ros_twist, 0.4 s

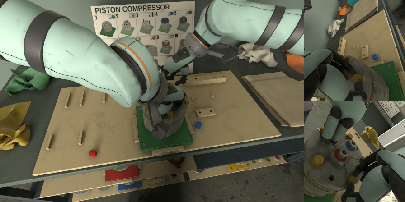R 503 -67 161, 0 0 -100, -20 98 0, 6, tips 14 24 90, 16 50 91, 6 36 58. L 404 -51 159, -1 1 -100, -63 77 1, 7, tips 14 -25 91, 15 -51 92, 5 -36 59. Base. Head -1 37. Camera 207 -2 459, 63 -1 -78, -2 -100 0

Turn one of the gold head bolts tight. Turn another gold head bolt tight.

right_twist: {linear: {x: -0.002, y: 0.001, z: 0.000}, angular: {x: 0.01, y: 0.00, z: 0.08}}
right_gripper: {position: 0.000}
right_thumb: {thumb_x: 0.001, thumb_y: 0.011, thumb_z: -0.004}
right_index: {index_x: 0.001, index_y: -0.008, index_z: -0.005}
right_middle: {middle_x: 0.000, middle_y: 0.000, middle_z: -0.013}
left_twist: {linear: {x: 0.001, y: 0.001, z: 0.000}, angular: {x: 0.00, y: 0.00, z: 0.08}}
left_gripper: {position: 0.000}
left_thumb: {thumb_x: 0.001, thumb_y: -0.002, thumb_z: -0.007}
left_index: {index_x: 0.003, index_y: 0.012, index_z: -0.006}
left_middle: {middle_x: 0.000, middle_y: 0.000, middle_z: -0.006}
cmd_vel: {linear: {x: 0.000, y: 0.000}, angular: {z: 0.000}}
head: {pan: 0.00, tilt: 0.00}
